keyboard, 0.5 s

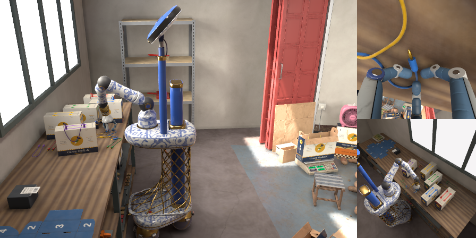R -569 1039 2408, 14 99 6, 1 -7 100, 20, tips 0 -18 132, 16 9 132, -16 9 132. Base. Camera 1039, 0 36 93, 100 1 0

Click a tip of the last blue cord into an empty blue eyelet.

> s2 x10 thumb 0 8 0 index -7 -4 0 middle 0 -1 -1
